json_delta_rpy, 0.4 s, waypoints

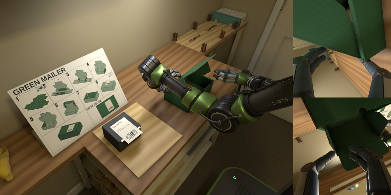R 464 -101 149, 97 24 -5, -22 94 25, 34, tips 0 -26 146, 12 25 146, -12 25 147. L 624 60 99, -15 -86 -48, 37 40 -84, 81, tips 0 50 145, 12 -49 147, -12 -48 146. Base. Camera 191 731 720, 49 -55 -68, -74 -67 1

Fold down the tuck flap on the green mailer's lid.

{"right": {"position": {"x": -37.6, "y": 56.7, "z": 38.1}, "rotation": {"roll": 38.0, "pitch": 10.6, "yaw": -5.0}, "thumb": {"thumb_x": 0.0, "thumb_y": 0.1, "thumb_z": 0.1}, "index": {"index_x": 0.0, "index_y": 0.1, "index_z": -0.1}, "middle": {"middle_x": 0.0, "middle_y": 0.0, "middle_z": 0.1}}, "left": {"position": {"x": 0.6, "y": -0.1, "z": -0.5}, "rotation": {"roll": 0.0, "pitch": -0.1, "yaw": 0.0}, "thumb": {"thumb_x": 0.0, "thumb_y": 0.6, "thumb_z": -0.3}, "index": {"index_x": 0.0, "index_y": 0.0, "index_z": -0.3}, "middle": {"middle_x": 0.0, "middle_y": -0.3, "middle_z": 0.0}}, "base": {"forward": 0.1, "left": 0.0, "turn_left": 0.0}}
